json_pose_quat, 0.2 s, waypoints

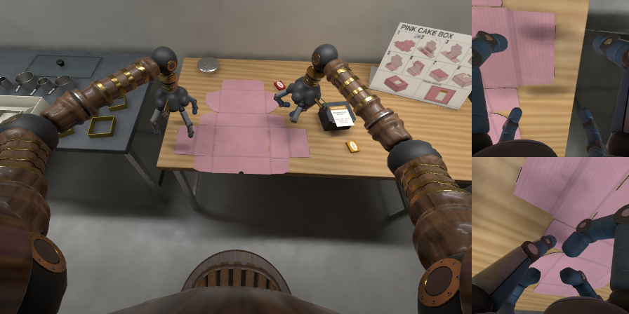R 783 -209 83, -1 17 -98, 24 96 17, 14, tips 0 0 179, 34 0 132, 0 34 132, -34 0 132. L 708 283 92, -8 7 -99, -72 68 10, 166, tips 0 93 179, 93 0 179, 0 -93 179, -93 0 179. Base. Camera 106 4 843, 50 2 -86, 5 -100 0
{"right": {"position": [0.783, -0.209, 0.083], "rotation": [0.013, -0.118, -0.989, -0.086], "gripper": 0.014, "thumb": [0.000, 0.000, 0.179], "index": [0.034, 0.000, 0.132], "middle": [0.000, 0.034, 0.132], "ring": [-0.034, 0.000, 0.132]}, "left": {"position": [0.708, 0.283, 0.092], "rotation": [0.021, 0.394, -0.917, -0.048], "gripper": 0.166, "thumb": [0.000, 0.093, 0.179], "index": [0.093, 0.000, 0.179], "middle": [0.000, -0.093, 0.179], "ring": [-0.093, 0.000, 0.179]}, "base": [0.000, 0.000, 0.000]}

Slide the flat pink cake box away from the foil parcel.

{"right": {"position": [0.783, -0.209, 0.063], "rotation": [0.014, -0.118, -0.989, -0.086], "thumb": [0.000, 0.000, 0.178], "middle": [0.000, 0.033, 0.133], "ring": [-0.035, 0.000, 0.132]}, "left": {"position": [0.708, 0.284, 0.071]}}
